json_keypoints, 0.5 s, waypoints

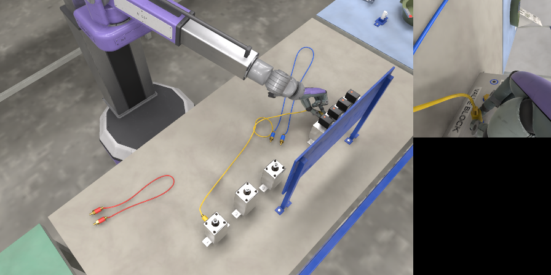R 855 346 53, 73 3 -68, -5 100 -1, 0, tips 17 43 121, 16 66 123, 7 33 70, -8 28 64, -17 31 56. Base. Camera 1171 -386 1053, -43 30 -85, 63 78 -4
{"arm": {"points": [767.2, 342.7, 134.3, 855.6, 336.4, 52.8, 854.5, 356.3, 52.5], "thumb": [17.4, 43.1, 120.9], "index": [16.3, 65.5, 122.8], "middle": [6.8, 32.7, 69.9], "ring": [-7.5, 28.5, 63.9], "little": [-17.1, 31.0, 56.4]}, "base": [0.0, 0.0, 0.000]}

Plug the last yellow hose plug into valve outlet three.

{"arm": {"points": [776.5, 339.0, 133.9, 865.0, 333.2, 52.5, 863.7, 353.5, 52.2], "thumb": [20.5, 74.0, 100.9], "index": [22.0, 29.0, 107.6], "middle": [6.8, 32.5, 69.5], "ring": [-7.8, 28.5, 63.5], "little": [-16.3, 31.3, 57.4]}, "base": [0.1, 0.0, 0.000]}
